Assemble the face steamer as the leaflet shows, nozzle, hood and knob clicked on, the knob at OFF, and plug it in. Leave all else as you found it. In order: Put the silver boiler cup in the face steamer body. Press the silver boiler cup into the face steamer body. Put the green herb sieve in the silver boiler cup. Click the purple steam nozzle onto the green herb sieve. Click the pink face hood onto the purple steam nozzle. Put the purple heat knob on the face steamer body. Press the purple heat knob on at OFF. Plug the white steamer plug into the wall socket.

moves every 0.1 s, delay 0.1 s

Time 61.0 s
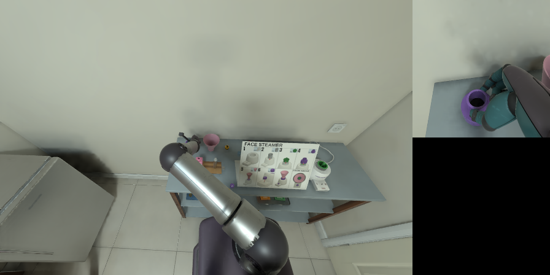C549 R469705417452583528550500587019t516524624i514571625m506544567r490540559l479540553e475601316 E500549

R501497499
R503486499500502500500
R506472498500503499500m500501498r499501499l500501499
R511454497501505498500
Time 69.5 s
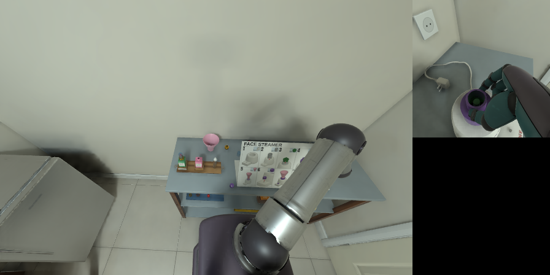C549 R679683361500582557600500500019t518523624i516570625m506545563r490543556l478542551e595576314 E500549

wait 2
Rt501521494i502479494
Rt501500500i500499500
Rt500498500i500502500
Rt501496500i501504500
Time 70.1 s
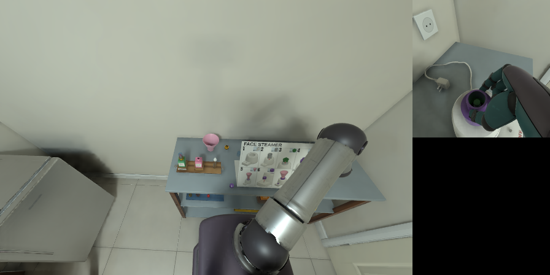C549 R679683361500582557600500500022t516522624i515571625m506545563r490543556l478542551e595576313 E500549

Rt500489499i501511500m500499503r500499502l500499501
Rt499488499i500512500m500499506r500497503l500499504
Rt499493500i500506500r500498506l500499503
Rt499499500i499500500m500500506r500499504l501499505
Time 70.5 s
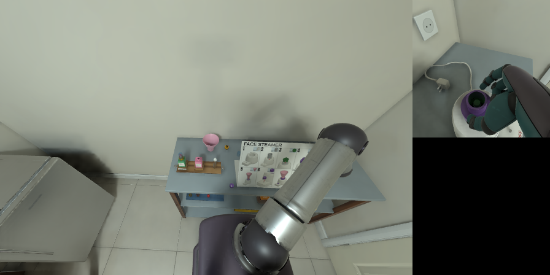C549 R679683361500582557600500500037t516511624i516583625m506544567r490541558l478541553e595576313 E500549

Rt499502501m500500506r500500503l501499504
Rr500500502l500500503
R499495497r500500502l500500502
R499487494r500500502
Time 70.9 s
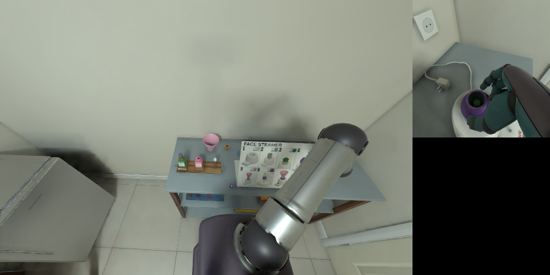C549 R679683361500582557600500500035t515512624i515581625m506544574r490540563l478540558e595576313 E500549

R499474489r500500502
R498460484r500500502l500500501
R492447485500498499500t500488500i500512500r500500502
R481440490500495498500t500477499i500524499l501499501e481452468
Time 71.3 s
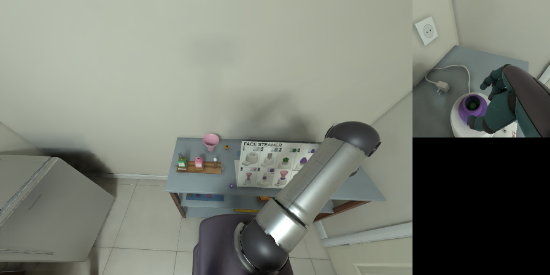C549 R679675358500582557600500500036t515512625i515581625m506544574r490540565l478540559e594570309 E500549

R467439500500491496500t500477498i500523498e471452474
R454443509500488496500e464455480
R446450517500487496500e461461483
R441458523501486496500
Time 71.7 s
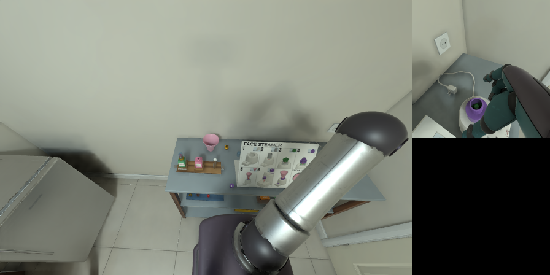C549 R669656358498582557600496509070t515488623i515603625m506544574r490540566l479539560e587556301 E500549

R438465528501486497500
R436472531501487498500
R435477533500487499500
R434482534500488499500
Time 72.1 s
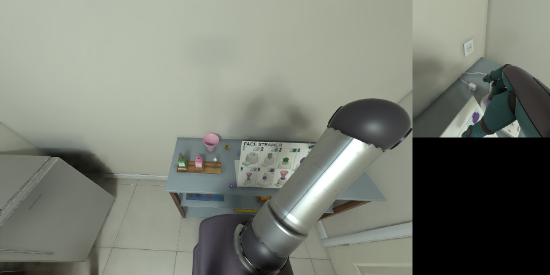C549 R650645367493582557597492523071t515487623i515602625m506544574r490540566l479539560e575546297 E500549

R433485535500488500500
R432489535500488500500
R431491534500488500500
R431495533500489501500
